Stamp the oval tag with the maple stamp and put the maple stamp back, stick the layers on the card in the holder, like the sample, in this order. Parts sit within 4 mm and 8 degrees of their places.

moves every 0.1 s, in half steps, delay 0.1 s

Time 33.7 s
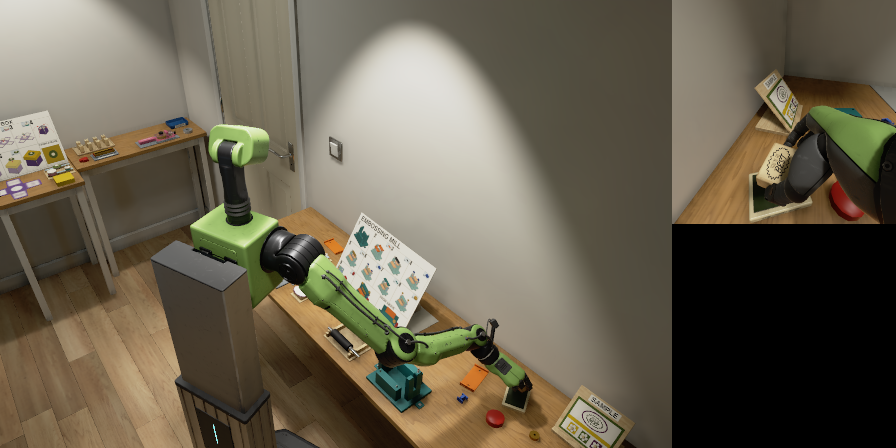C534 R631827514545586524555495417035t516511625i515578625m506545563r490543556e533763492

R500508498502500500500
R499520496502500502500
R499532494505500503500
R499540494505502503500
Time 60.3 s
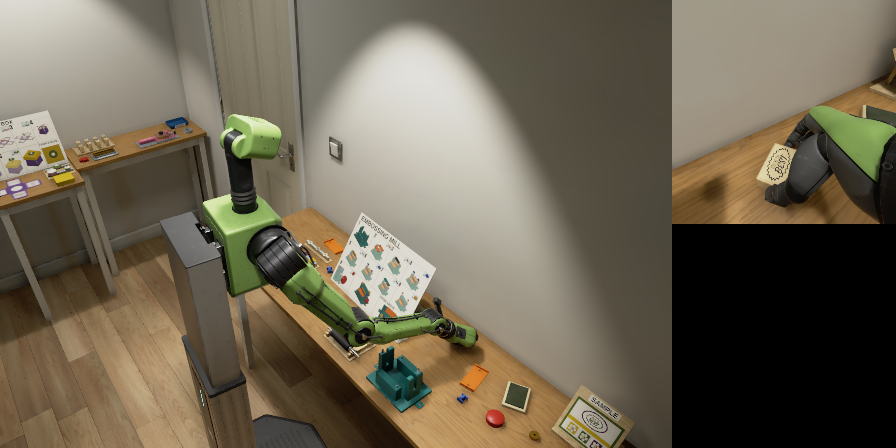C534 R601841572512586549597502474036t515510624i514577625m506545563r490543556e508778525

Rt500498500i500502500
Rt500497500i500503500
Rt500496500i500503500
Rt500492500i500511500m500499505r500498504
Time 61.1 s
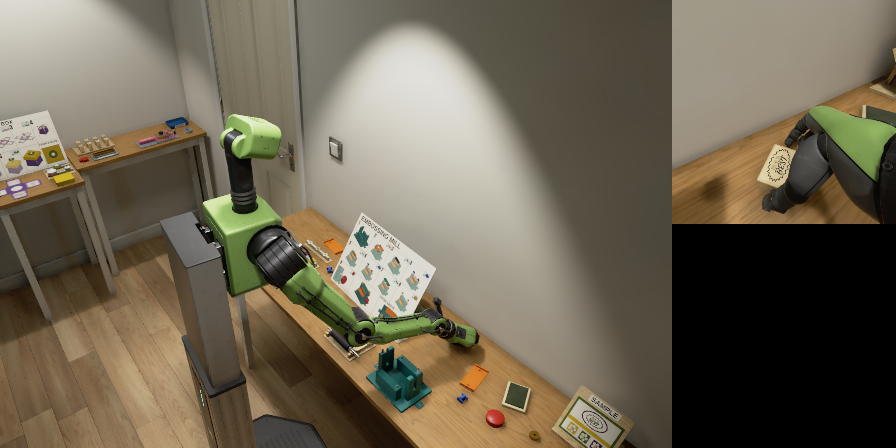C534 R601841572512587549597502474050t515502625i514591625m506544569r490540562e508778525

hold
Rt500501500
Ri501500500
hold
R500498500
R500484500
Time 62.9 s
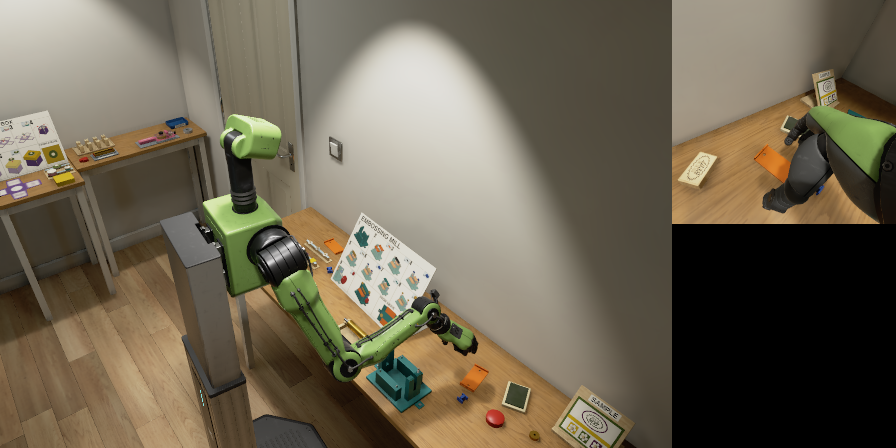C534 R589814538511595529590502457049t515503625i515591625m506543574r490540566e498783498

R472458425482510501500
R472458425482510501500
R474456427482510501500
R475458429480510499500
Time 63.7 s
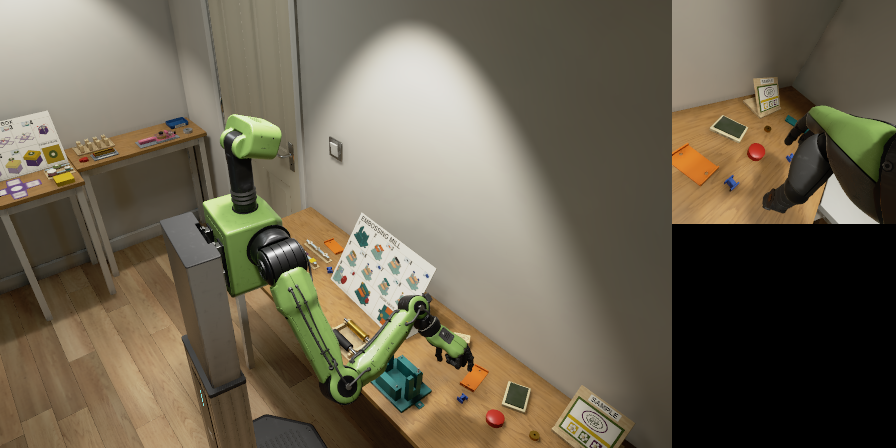C534 R577796506516599500583487446049t515503625i515591625m506543574r490540566e497774472

R477464443479508497500
R483474456484506499500
R489482469488504500500
hold
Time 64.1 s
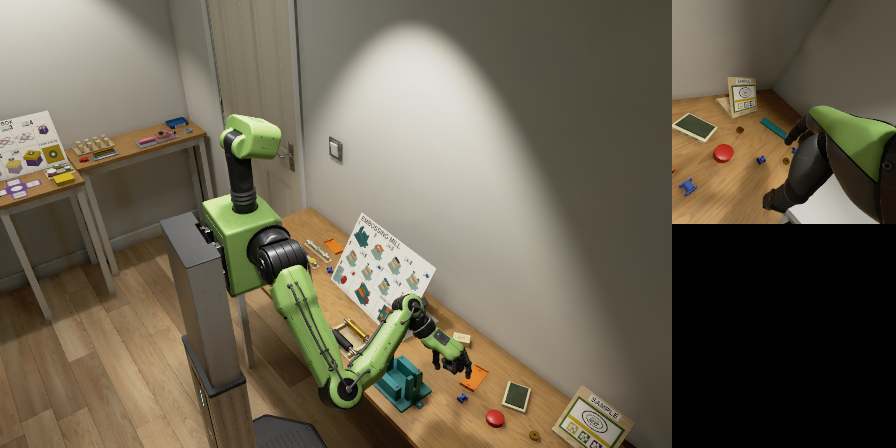C534 R573790494517598487580479444049t515503625i515591625m506543574r490540566e497766461

hold
R500500500
hold
hold
B496500505
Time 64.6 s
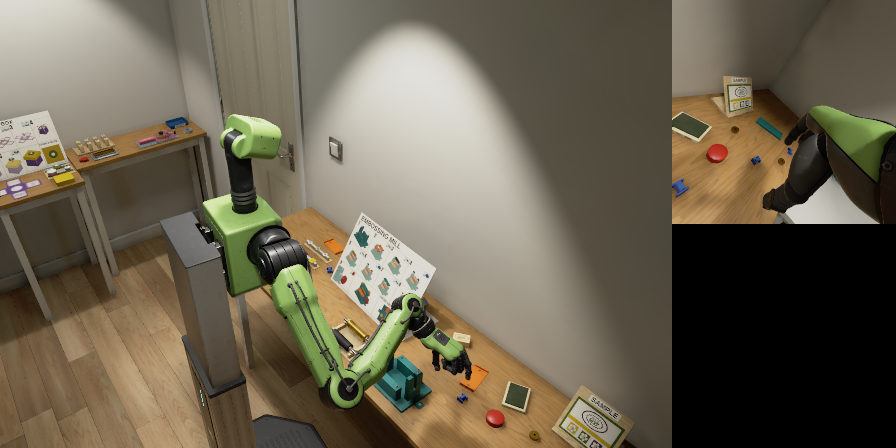C534 R573789493517597485580478444049t515503625i515591625m506543574r490540566e497764459

B488500514
B479500525
B472499535
B464499544
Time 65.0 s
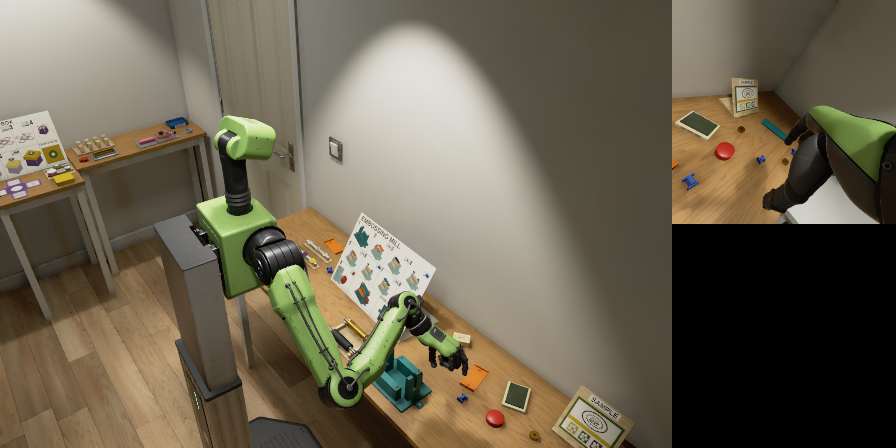C534 R570789498517597486583478448049t515503625i515591625m506543574r490540566e496764460

R498498500 B457498552
B450497560
R498498500 B445497567
B441496571
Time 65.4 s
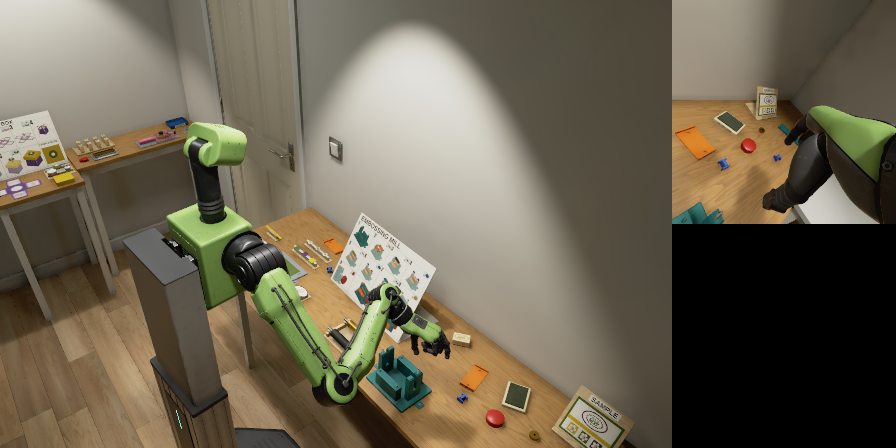C534 R559789512519597489590478463049t515503625i515591625m506543574r490540566e493764462

B438496576
B434495580
B433495581
B433495582
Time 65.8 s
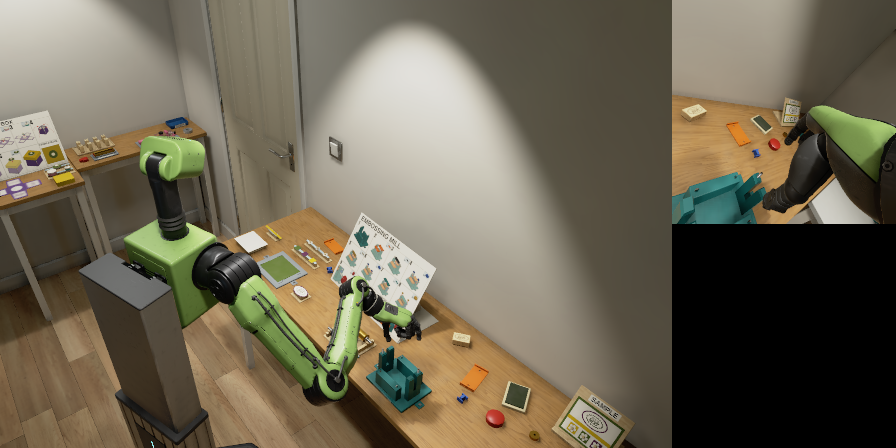C534 R540789527521597494596478484049t515503625i515591625m506543574r490540566e487764463

R500500500 B434495580
B435495579
B439495574
B443496568
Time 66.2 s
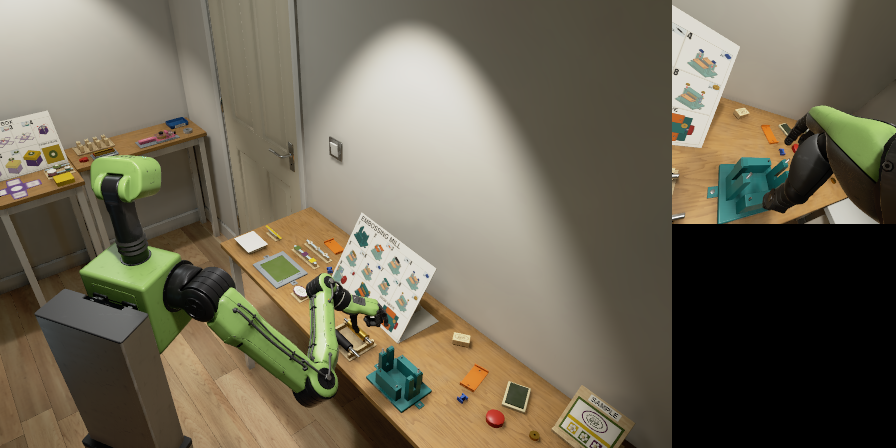C534 R518789538522597499597478508049t515503625i515591625m506543574r490540566e481764463

B448496562
B454497555
B461498546
R500502502 B468498537
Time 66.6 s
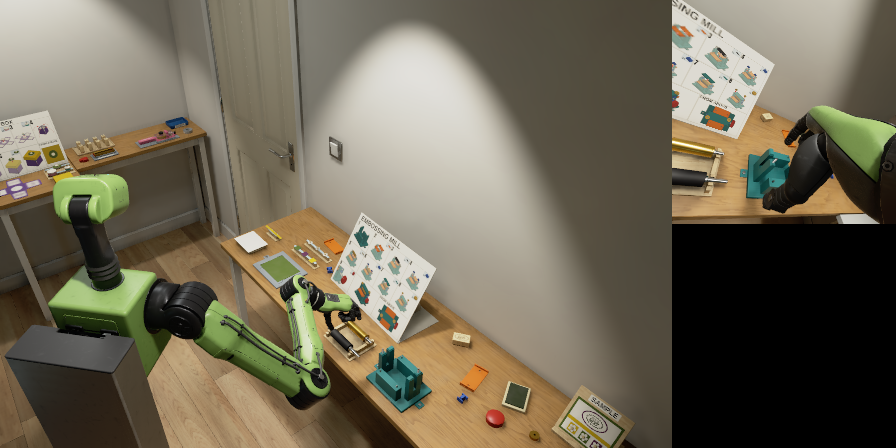C534 R499789542522597503594478525049t515503625i515591625m506543574r490540566e477764463

B476498529
R500502502 B485499518
R502502502 B493499508
R502502502 B501499507
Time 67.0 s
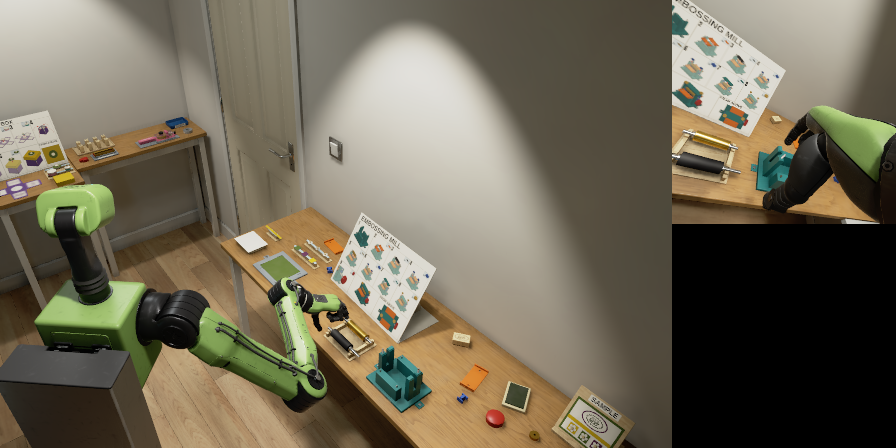C534 R491789542522597505592478532049t515503625i515591625m506543574r490540566e475764461

B510499514
B518499526
B525500539
R497502507 B532501550
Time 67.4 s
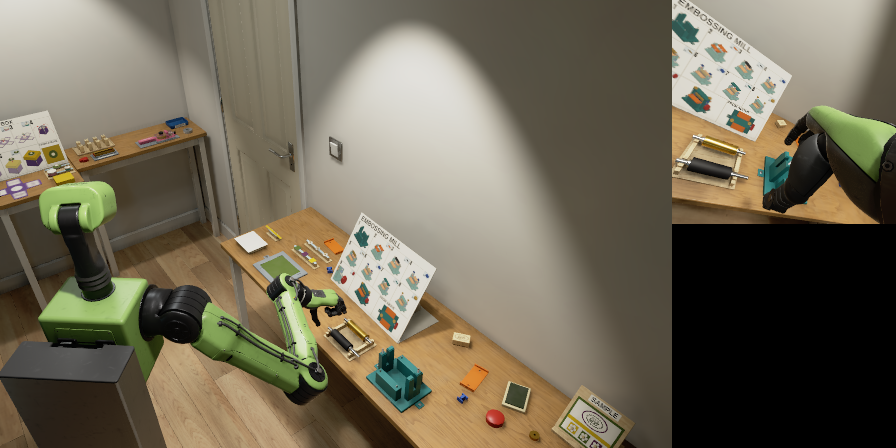C534 R489789551522597506591478535049t515503625i515591625m506543574r490540566e475764467

B539502558
R499500504 B545502566
B550503572
B555504579
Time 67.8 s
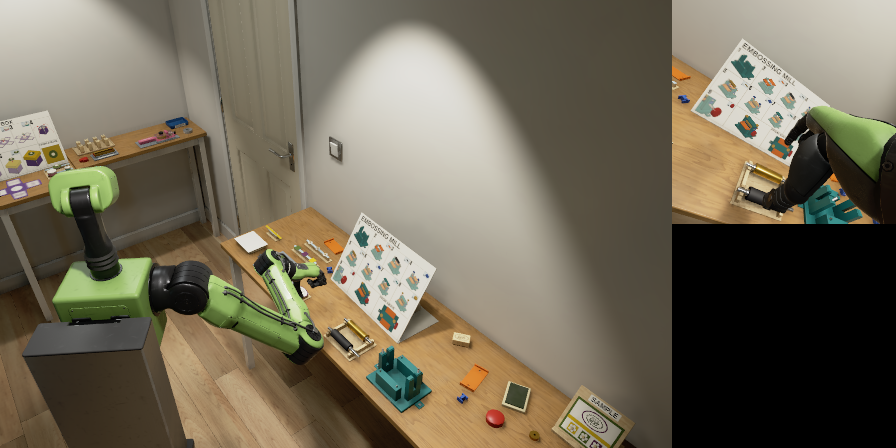C534 R472789586520597509584478549049t515503625i515591625m506543574r490540566e472764498

R496500503 B559505583
B561506585
B562506586
B563506585
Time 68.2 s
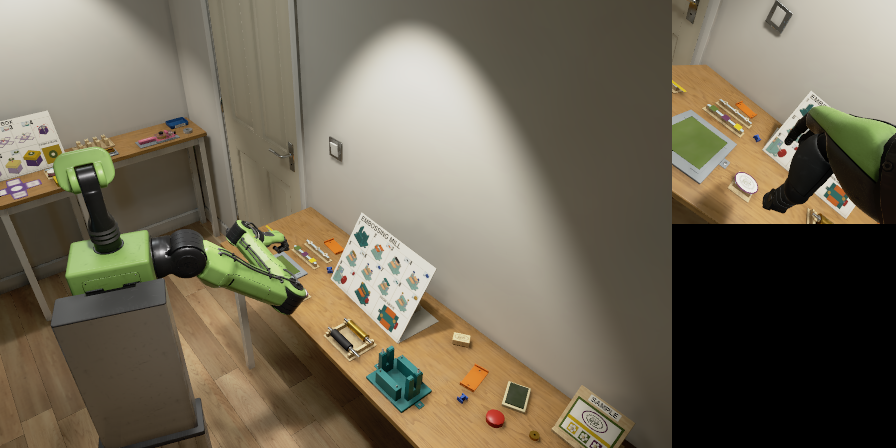C534 R437789632517598513570478568049t515503625i515591625m506543574r490540566e458765545

B563506583
B562506581
B559506577
R498498498 B555505570
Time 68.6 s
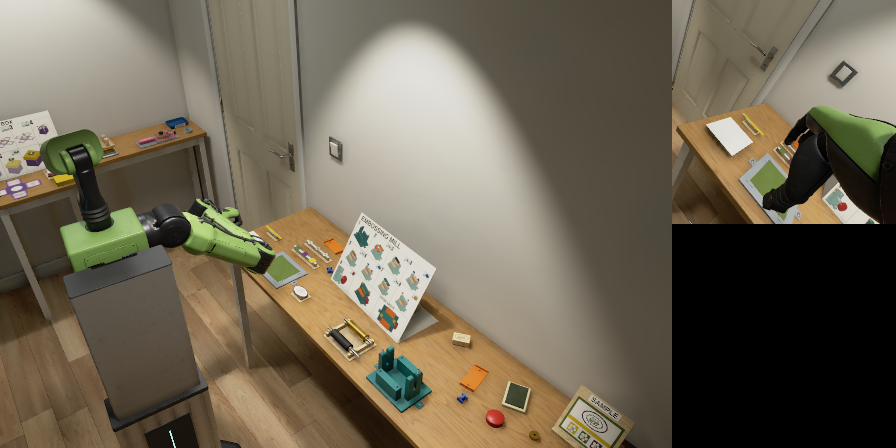C534 R390789670514598517552478583049t515503625i515591625m506543574r490540566e431765591

B551505563
B546504557
B540503549
B533503539
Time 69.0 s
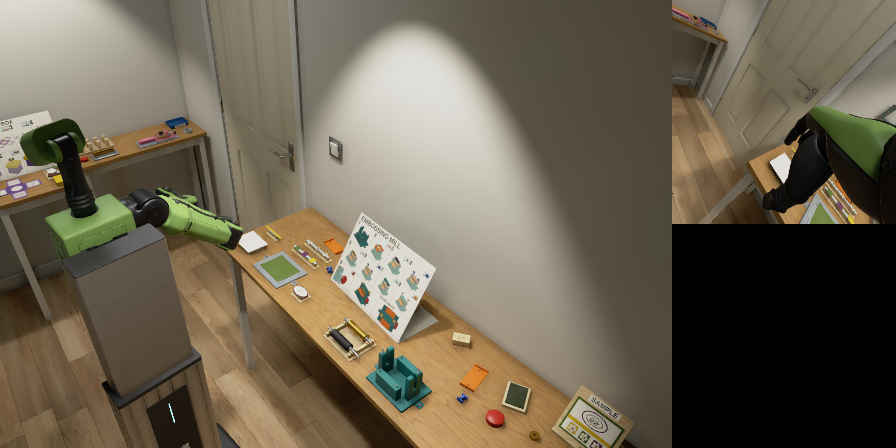C534 R347789692510598519535478591049t515503625i515591625m506543574r490540566e402765623

R503498495 B526502531
B518502521
B510502512
R506498497 B505502503
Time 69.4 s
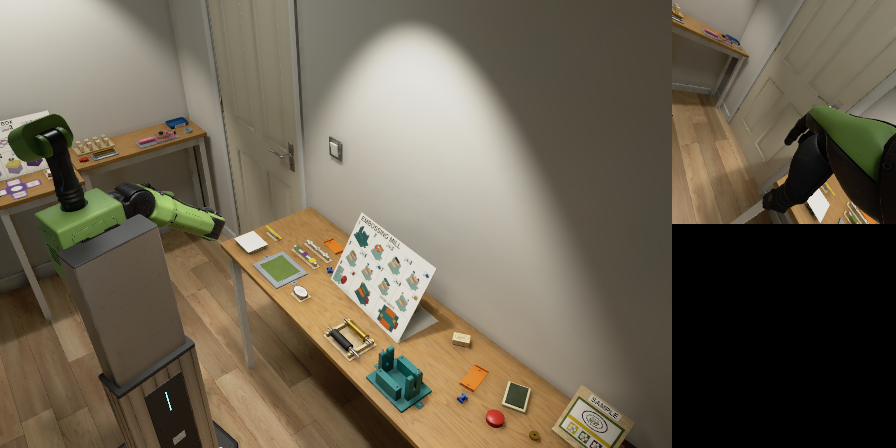C534 R326789699509597520527478594049t515503625i515591625m506543574r490540566e384764637

B505502492
B511502480
B518501466
R497504505500500500500 B525501450
